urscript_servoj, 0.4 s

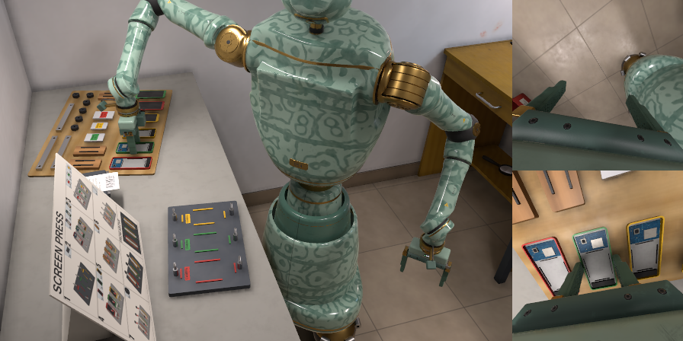R joints 45 110 -72 120 104 -60 90, 272 -519 822, 0 1 -100, -87 -50 0, 54. L joints -41 27 6 98 43 -55 13, 83 407 528, 1 0 -100, 0 -100 0, 110. Torso joints 264. Base. Camera 1240 459 1744, -69 -38 -61, -48 87 0
servoj([0.7878, 1.9150, -1.2581, 2.0881, 1.8104, -1.0443, 1.5632]) # right
rq_move(130) # right
servoj([-0.7206, 0.4708, 0.0997, 1.7105, 0.7554, -0.9613, 0.2214]) # left
rq_move(0) # left
set_torso([0.264])
set_base([0.000, 0.000, 0.0000])

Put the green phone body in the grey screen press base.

servoj([0.7920, 1.9420, -1.2335, 2.1018, 1.8483, -1.0692, 1.5548]) # right
rq_move(139) # right
set_base([0.000, 0.000, 0.0004])
